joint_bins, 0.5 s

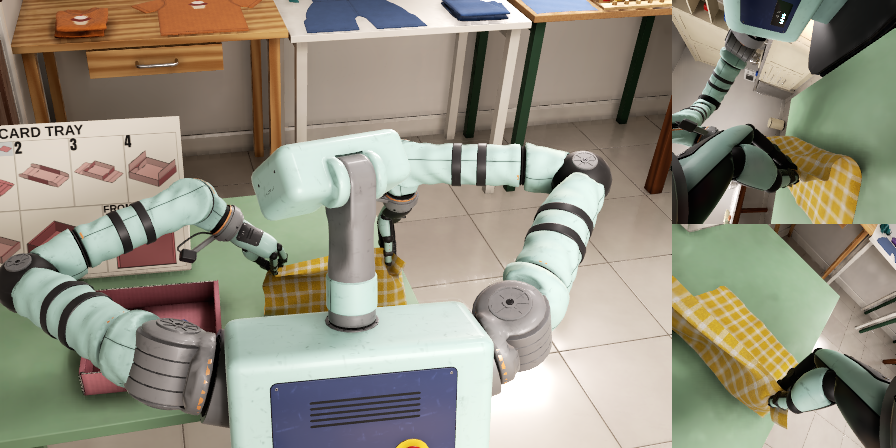R joints 114 68 -83 116 128 -98 106, 471 -138 106, -48 4 -88, 87 -6 -48, 0, tips 13 33 106, 19 40 105, 2 38 105. L joints 80 68 -52 117 134 -63 -50, 473 71 100, 29 -31 -90, 48 86 -14, 0, tips 12 -33 105, 16 -41 105, 2 -39 106. Torso joints 126. Base. Camera -636 157 972, 81 -14 -57, -16 -99 3

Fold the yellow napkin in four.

115 113 126 85 142 124 99 0 128 128 128 128 128 128 128 128 128 136 118 109 105 115 147 159 0 128 128 128 128 128 128 128 128 128 128 128 128 128
